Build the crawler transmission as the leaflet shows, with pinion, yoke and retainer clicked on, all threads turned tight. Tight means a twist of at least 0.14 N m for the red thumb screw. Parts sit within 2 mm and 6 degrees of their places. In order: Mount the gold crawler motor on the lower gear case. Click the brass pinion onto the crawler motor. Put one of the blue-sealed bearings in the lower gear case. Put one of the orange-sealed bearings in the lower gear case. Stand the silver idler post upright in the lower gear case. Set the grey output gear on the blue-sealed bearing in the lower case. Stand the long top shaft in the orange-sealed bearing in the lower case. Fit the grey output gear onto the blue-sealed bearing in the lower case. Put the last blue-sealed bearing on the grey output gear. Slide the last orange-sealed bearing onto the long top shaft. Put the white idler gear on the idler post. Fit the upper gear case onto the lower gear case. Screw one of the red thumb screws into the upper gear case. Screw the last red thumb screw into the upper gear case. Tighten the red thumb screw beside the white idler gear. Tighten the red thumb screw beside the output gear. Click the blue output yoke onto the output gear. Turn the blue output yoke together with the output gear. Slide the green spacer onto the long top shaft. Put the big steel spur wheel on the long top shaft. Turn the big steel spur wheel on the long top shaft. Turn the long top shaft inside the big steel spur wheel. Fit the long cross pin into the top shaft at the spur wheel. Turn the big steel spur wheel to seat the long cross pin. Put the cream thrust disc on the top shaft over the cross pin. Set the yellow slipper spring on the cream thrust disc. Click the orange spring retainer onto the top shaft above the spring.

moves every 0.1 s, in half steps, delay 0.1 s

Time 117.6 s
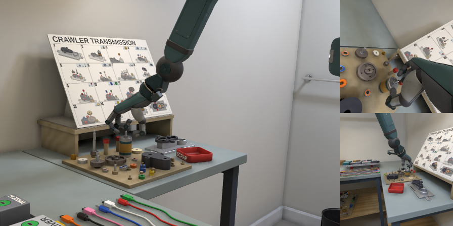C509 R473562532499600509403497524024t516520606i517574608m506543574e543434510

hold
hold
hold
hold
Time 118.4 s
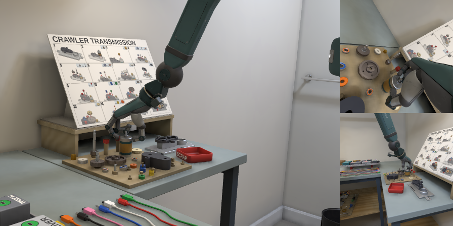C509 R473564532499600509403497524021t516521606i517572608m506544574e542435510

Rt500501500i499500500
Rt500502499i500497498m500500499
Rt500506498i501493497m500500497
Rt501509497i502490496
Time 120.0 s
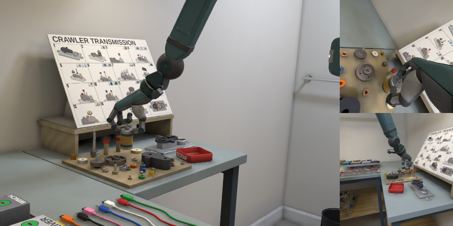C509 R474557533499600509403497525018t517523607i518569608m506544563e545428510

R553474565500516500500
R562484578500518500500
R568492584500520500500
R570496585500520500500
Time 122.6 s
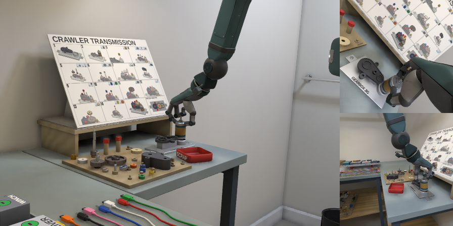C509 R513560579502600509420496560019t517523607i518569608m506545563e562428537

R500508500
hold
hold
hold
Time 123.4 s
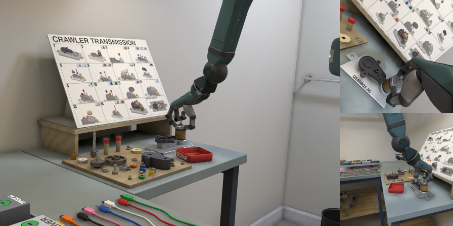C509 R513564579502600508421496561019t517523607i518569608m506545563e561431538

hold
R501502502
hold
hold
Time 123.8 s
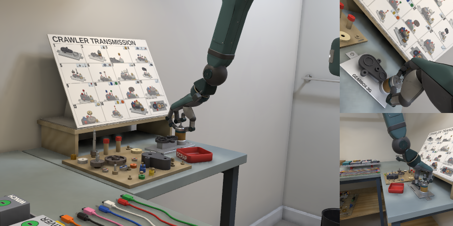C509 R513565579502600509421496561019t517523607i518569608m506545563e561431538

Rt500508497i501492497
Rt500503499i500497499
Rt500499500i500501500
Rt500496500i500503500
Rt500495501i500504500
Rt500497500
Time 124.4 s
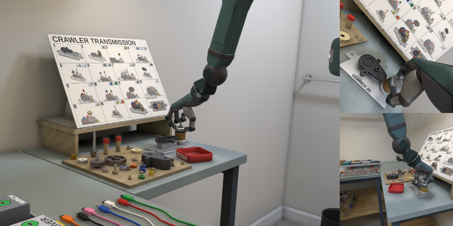C509 R513565580502600509421496561022t517521607i518571608m506545563e561431538

Rm500499503
Ri499501499m500499506
R500498500t499501500
R500482500i499500500
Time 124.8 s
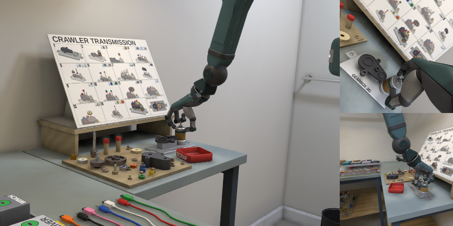C509 R513565580502600509421496561025t517519607i517574608m506544567e561431538

R499462498m500500504
R492440493500498500500m500500505
R482430483500496500500
R459446461500490500500m500500503
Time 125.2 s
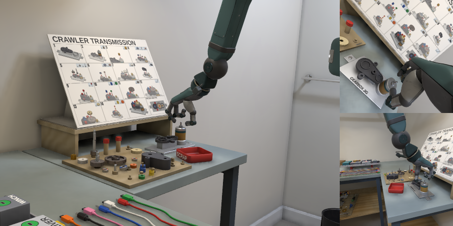C509 R512556579502600509420496560024t516520607i516574608m506544572e563422534

R435472437499482498500
R420490427499478498500
R418496424500478500500
R419500421500480500500
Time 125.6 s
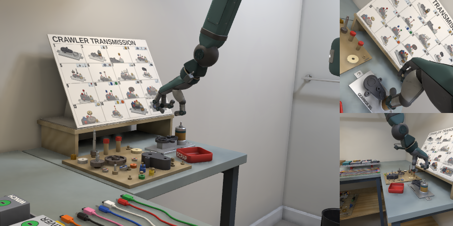C509 R499550567501600509413497550024t516520607i516574608m506544574e557420526

R419500421498480501500
R417500422498480501500
R417498422501480502500
R419500421501482502500
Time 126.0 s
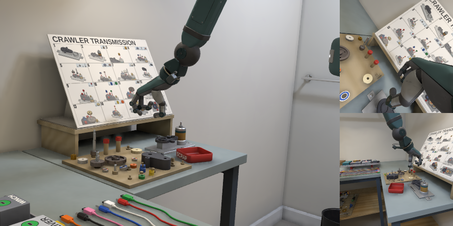C509 R482550551500600509407497537024t516520607i516574608m506544574e550424517

R421500420498482501500
R419500421500482500500
R419500421500482500500
R419500421500484500500
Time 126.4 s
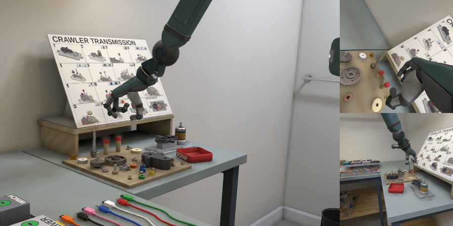C509 R466550536499600509403497524024t516520607i516574608m506544574e544429509

R419502421498484501500
R420514427499486503500
R421530438501488502500
R433552459500492500500
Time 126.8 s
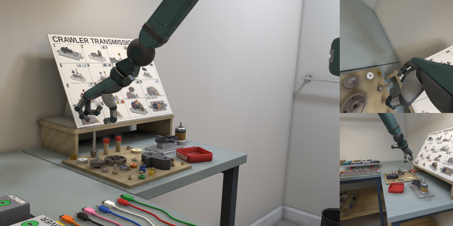C509 R449552521498600508401497514024t516520607i516574608m506544574e539440501

R448568480500496500500
R469566496
R483550507
R491532509
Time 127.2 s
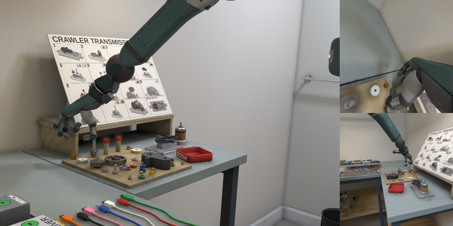C509 R439564518499600508401498511024t516520607i516574608m506544574e536458500

R496520505
R498510501
R498502501
hold
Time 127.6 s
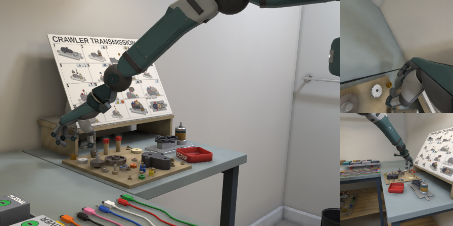C509 R438568518498600508401497511024t516520607i516574608m506544574e536462500

hold
hold
R499516503t501511500i501489500
R497528504t500503499i500497499
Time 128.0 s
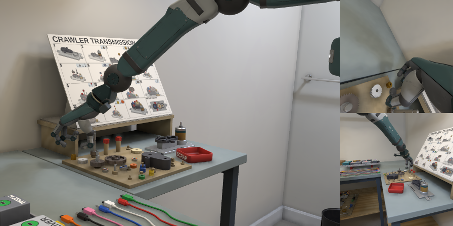C509 R438568519498600508401497511023t516520607i516574608m506544574e536463500

R499532503t501503500i501496500
R498522501t501500500i501495500
R500512500i501495500
Rt500503500i500496500
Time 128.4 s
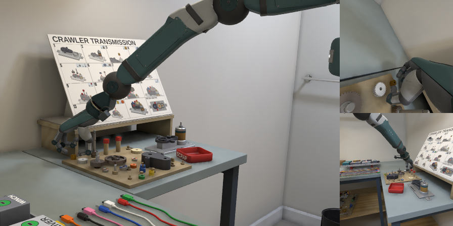C509 R438574519498600508401497511014t517525607i518566608m506544574e537469500

Rt500504500
hold
Rt500504500i500495500
Rt500503500
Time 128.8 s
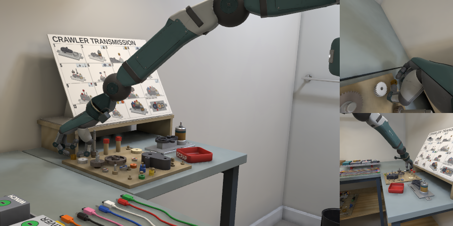C509 R438574519498600508401497511009t517529607i518564608m506544574e537469500

Rt500503500i501495500
Rt500503500i501495500
Rt500503500i500495500
Rt500503499i500495499
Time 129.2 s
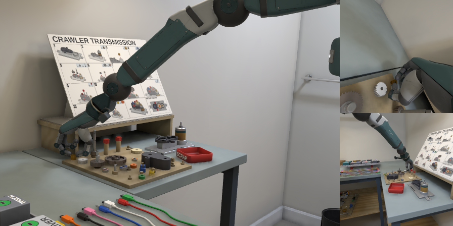C509 R438574519498600508401497511003t517533607i519557608m506544574e537469500

Rt501501498i501497498
Rt501502497i501497497m500500498
R500498500t501504498i501495498m500500497
R500488500m500500497
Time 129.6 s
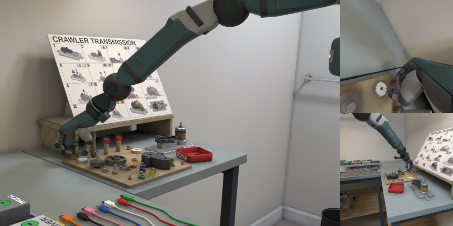C509 R438574519498600508401497511002t518533606i519556608m506544573e537469500

R500478500t500505498i501494498m500500497
R500472500t500506497i501493496m500500497
R500476500t500507497
R500484500
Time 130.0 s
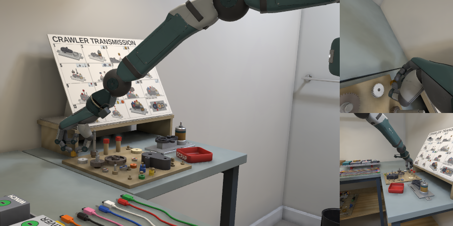C509 R438569519498600508401497511002t518533607i519556609m506544569e536463500

Rt501508496i502492496m500500498
Rt501509495i502491495
hold
R500496500t501510494i501490494m500501498
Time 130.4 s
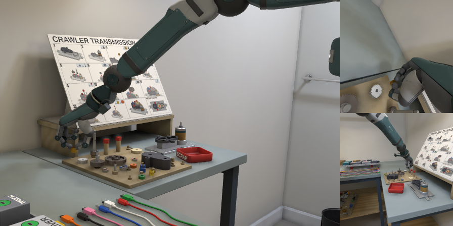C509 R438568519498600508401497511001t518533607i519556609m506544567e536463500

R500478500
R501454502t501511494i502489494m500501498
R509428509500502500500
R522414520500504500500t501512493i502488492m500500498
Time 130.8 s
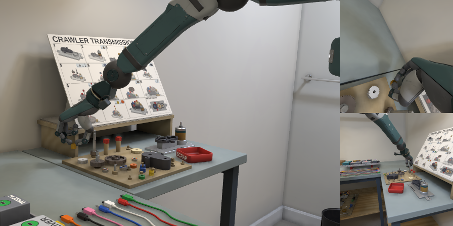C509 R438562519498600508401497511002t518533607i519556609m506545565e536454501

R545422537500508500500
R566442555500512500500
R580466568500514500500
R583484571499514498500
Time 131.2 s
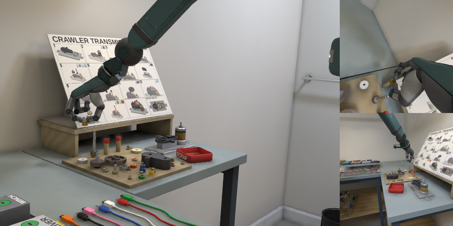C509 R448548527497600508402496517001t516534607i524555609m506545563e541434505

R587496574499516498500t503513493i497488492m500500499
R588500575499516498500
R588500575499516498500
R588500575499518498500
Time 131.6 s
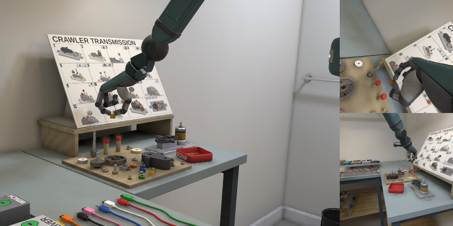C509 R466547542499600508404496528001t516534607i522555609m506545563e547426513

R588500575500518500500
R588502575500518500500
R588502575502518499500
R589500577499520498500t504513493i500487491
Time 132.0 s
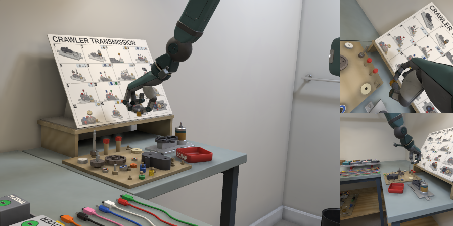C509 R484547556499600509409496541001t517534607i522556609m506545562e554421521

R589500577499520498500
R588500575500520500500
R583506571500520500500i503488493
R575514564500518500500
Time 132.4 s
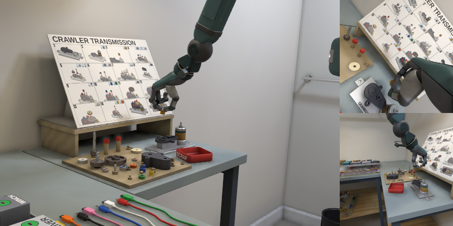C509 R502547571501600509416496554002t519533608i519555609m506545562e562418529

R558524548500514500500
R539528534500508500500t501512493i503489493
R521526518500504500500t500508495i502492495
R509518509t500506496i501494496
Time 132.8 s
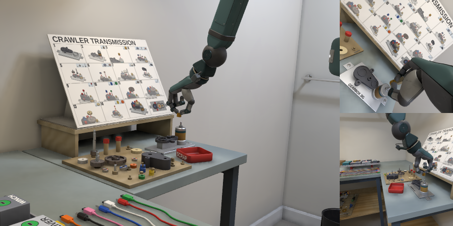C509 R512552580502600508421496561002t519533608i518555609m506545562e564421535

R504510503500500500500
hold
Rt500506497
hold
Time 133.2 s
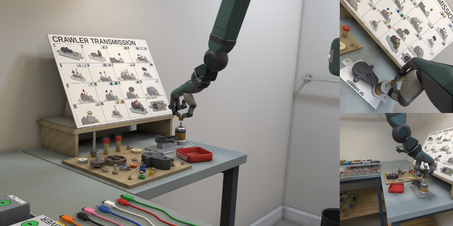C509 R513554580502600508421496561002t519533607i518556609m506545562e564422535

hold
R500506500
R502510499
R502512499
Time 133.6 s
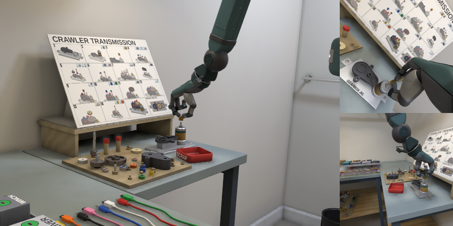C509 R513554580502600508421496561002t519533607i518556609m506545562e564423536

R503510501
R500506500500500500500
Rt500508496i502493496
R500500500
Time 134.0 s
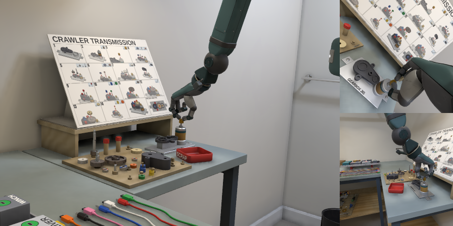C509 R513556580502600508421496561002t519533607i519555608m506545562e563424536

hold
hold
hold
R500508500t501511494i501489494m500500501
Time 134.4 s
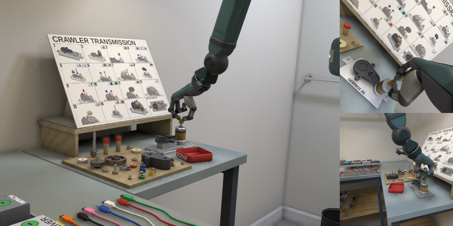C509 R513556580502600508421496561002t518533607i520556608m506545562e563424536

R500516500t501513493i501488492
R500522500t501514493i501487492
R500522500t501515492i501486491
R502526499t502516491i502484490m500500499
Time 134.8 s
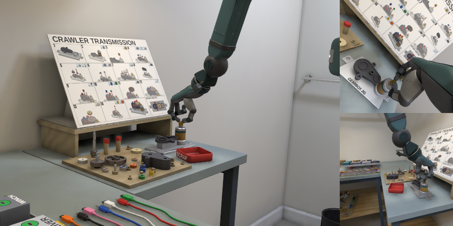C509 R513558580502600509421496561002t518533607i519556608m506545563e563426537

R502532499t502518490i504482489
R502534499t502520489i504481488
Rt502521488i504480487
hold
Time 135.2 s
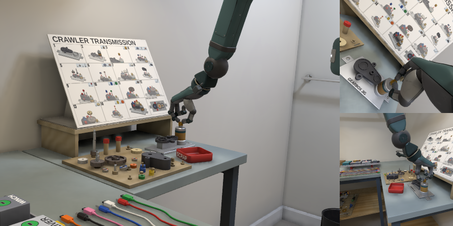C509 R513559580501600509421495562002t517534606i519557608m506545562e562427537

hold
R502522499t502517491i503482490
R502514499t502514494i503485493
R502508499t501512495i502487494
R502502499t501510496i502489495
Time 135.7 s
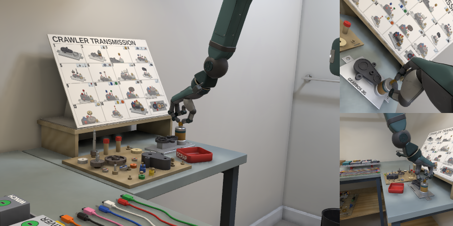C509 R513558580501600509421496562002t517534607i519556608m506545562e563426537

R503500501t501509496i502490495
R503498501i500491495
Rt501508496
Ri500492496
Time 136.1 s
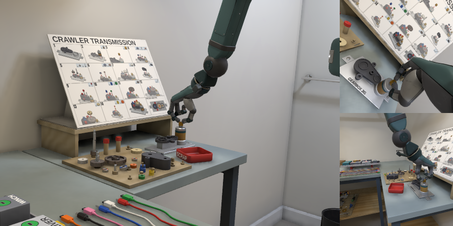C509 R513558580502600508421496561002t517533607i519556609m506545562e563426537

R500500500t501507496
R500502500i501493496
hold
hold
